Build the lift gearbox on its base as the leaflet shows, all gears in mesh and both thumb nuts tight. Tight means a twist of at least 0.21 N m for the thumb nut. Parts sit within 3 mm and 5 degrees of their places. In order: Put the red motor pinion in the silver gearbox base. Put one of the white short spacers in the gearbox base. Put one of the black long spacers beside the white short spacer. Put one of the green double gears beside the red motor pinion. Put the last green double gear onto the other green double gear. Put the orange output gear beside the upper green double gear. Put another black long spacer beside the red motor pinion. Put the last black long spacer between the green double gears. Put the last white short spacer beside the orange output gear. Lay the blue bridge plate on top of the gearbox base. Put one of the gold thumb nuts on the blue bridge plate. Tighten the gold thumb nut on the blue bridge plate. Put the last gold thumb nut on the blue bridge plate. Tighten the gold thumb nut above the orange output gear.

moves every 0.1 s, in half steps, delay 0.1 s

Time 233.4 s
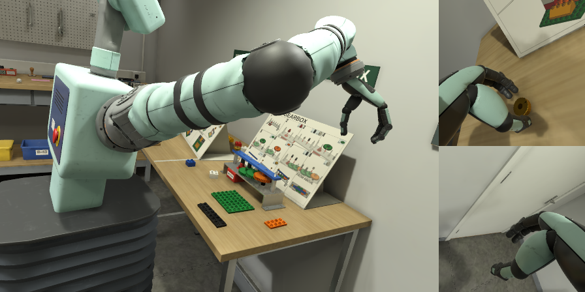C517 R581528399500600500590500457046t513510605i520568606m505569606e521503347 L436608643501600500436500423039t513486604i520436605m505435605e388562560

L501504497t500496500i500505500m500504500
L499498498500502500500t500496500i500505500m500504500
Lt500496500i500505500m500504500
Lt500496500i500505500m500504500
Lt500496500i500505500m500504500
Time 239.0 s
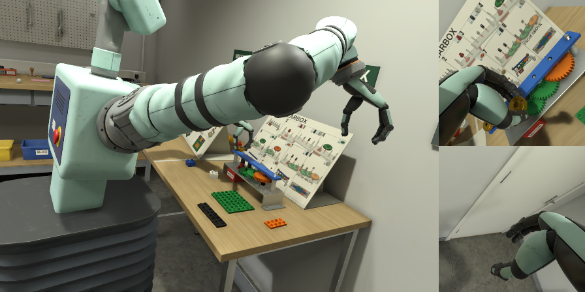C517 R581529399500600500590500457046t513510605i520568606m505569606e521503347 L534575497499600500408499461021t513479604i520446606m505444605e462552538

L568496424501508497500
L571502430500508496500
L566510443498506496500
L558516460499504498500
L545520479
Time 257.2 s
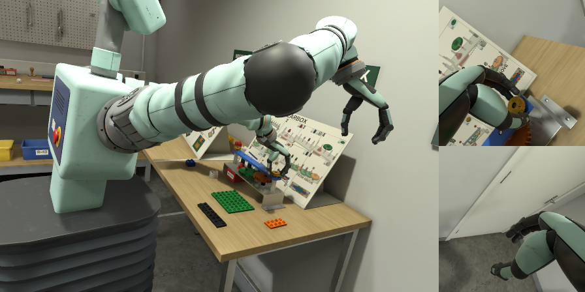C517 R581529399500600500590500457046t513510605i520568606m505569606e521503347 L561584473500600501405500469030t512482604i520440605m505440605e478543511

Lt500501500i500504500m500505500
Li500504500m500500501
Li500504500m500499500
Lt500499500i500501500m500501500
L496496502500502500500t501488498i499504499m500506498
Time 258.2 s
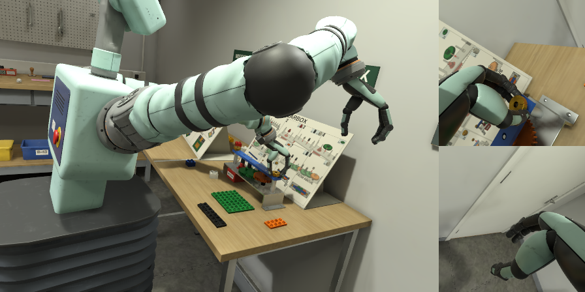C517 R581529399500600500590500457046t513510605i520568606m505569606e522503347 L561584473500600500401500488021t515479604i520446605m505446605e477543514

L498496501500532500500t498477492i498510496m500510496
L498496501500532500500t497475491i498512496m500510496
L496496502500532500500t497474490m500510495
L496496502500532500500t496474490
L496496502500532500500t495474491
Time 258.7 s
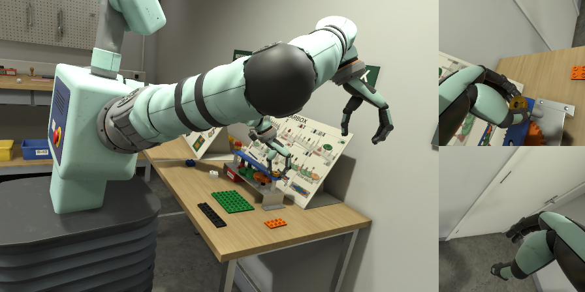C517 R581529399500600500590500457046t513510605i520568606m505569606e522503347 L561584473500600500402500518019t518478604i520446605m506447605e476546517

L499496503499532498500t493475491m499510496
L499496503499532498500
L497496504500532500500
L500496504500532500500t490475490
L500496504500532500500
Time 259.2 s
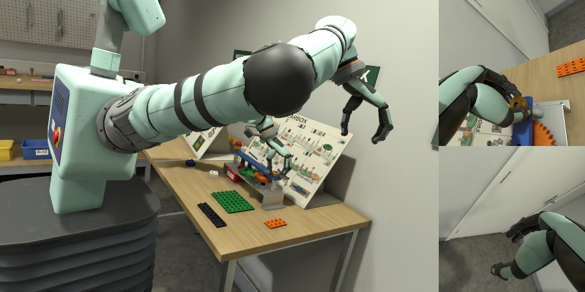C517 R581529399500600500590500457046t513510605i520568606m505569606e522503347 L561584473500600500412500547018t520477604i520447605m504448605e475548518

L499496503500530500500
L500496504500518500500t487475490
L500496504500508500500
Lt485475490
hold
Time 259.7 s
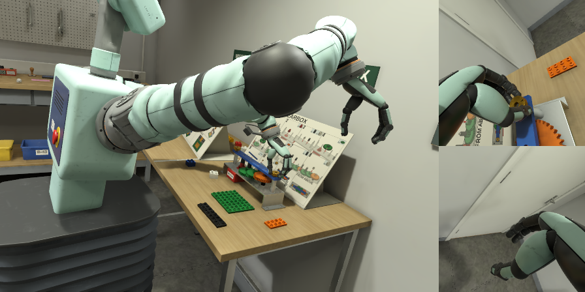C517 R581528399500600500590500457046t513510605i520568606m505569606e522503347 L561584473500600500421500561017t521477604i520447605m504448604e476549515

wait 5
L498498501500500500500
hold
hold
hold
L500496504t493484495i500506498m501505498
Lt498497500i500501500m500501500
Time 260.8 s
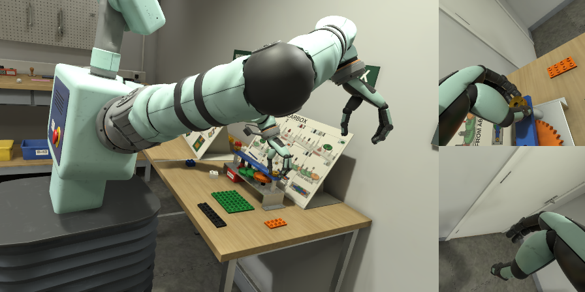C517 R581529399500600500590500457046t513510605i520568606m505569606e522503347 L561584473500600500421501561017t521477604i520447605m504448604e476549515

L500496504501502502500t500501500i500499500m500499500
Lt498502500i499499500m500498500
L495494503t497502500i499498500m500497500
L493490503t497502500i500497500m500497500
Lt495506500i500492500m500492500
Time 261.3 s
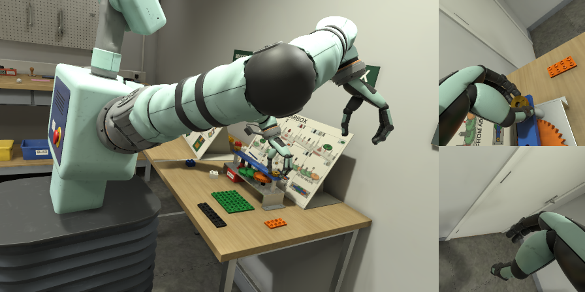C517 R581529399500600500590500457046t513510605i520568606m505569606e522503347 L561584473500600500421500562023t523480604i520445605m504446605e476548515

Lt494508500i500489499m500490500
L495496498t494506500i500491500m501491501
Lt495503500i500496500
L496494500i500499500m501497500
L496484500499500498500t498506500i500495500m501493500
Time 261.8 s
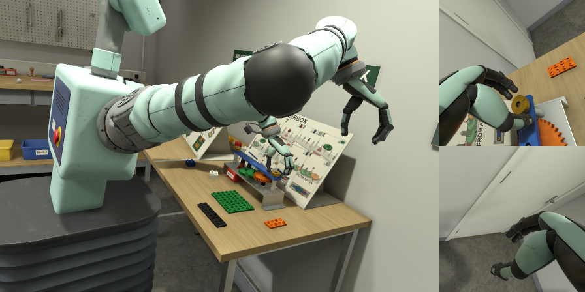C517 R581529399500600500590500457046t513510605i520568606m505569606e522503347 L561583474499600500421500562040t515487604i520434605m505435605e476548515

L494474501501500497500t499508500i500492500m500491500
L492462502502498499500
L487450501500496500500m500496500
L469444499499490498500
L450446501500482500500
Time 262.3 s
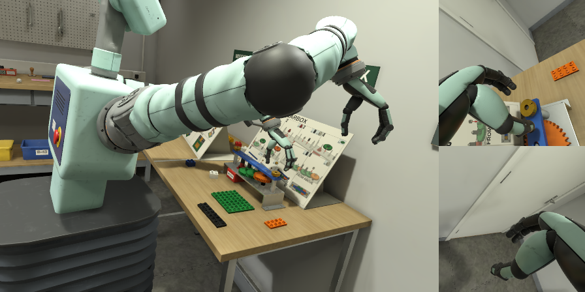C517 R581529399500600500590500457046t513510605i520568606m505569606e522503347 L560576474500600501420500560056t513495604i520426605m505426605e476544517

L436448501498476501500
L429446500498472501500
L426446501499472503500
L426448501499474503500
L432452501500476500500
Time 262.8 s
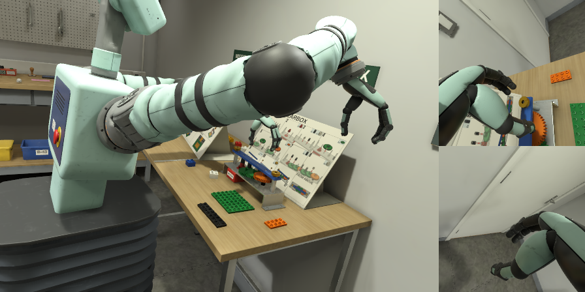C517 R581529399500600500590500457046t513510605i520568606m505569606e521503347 L543561474501600500409501541057t513495604i520426605m505426605e469536532

L442460498501478502500
L456468501499482503500
L470476501499488503500
L482486499
hold
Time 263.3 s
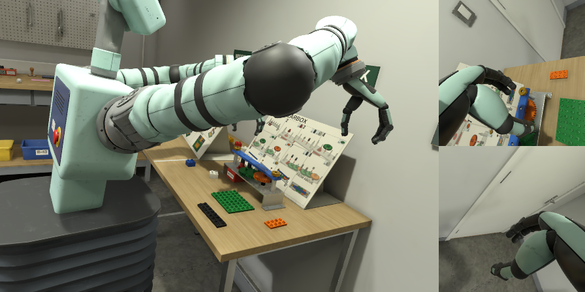C517 R581529399500600500590500457046t513510605i520568606m505569606e522503347 L530552474501600500403501523057t513495604i520426605m505426605e463525538

hold
hold
hold
hold
hold
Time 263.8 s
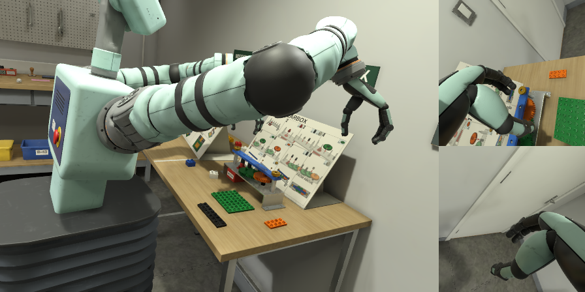C517 R581529399500600500590500457046t513510605i520568606m505569606e522503347 L529552474500600500403500523057t513495604i520426605m505426605e463524538

hold
hold
hold
hold
hold
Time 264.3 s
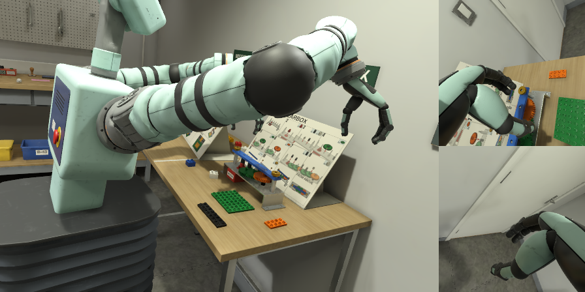C517 R581529399500600500590500457046t513510605i520568606m505569606e522503347 L529552474500600500403500523057t513495604i520426605m505426605e463524538

done
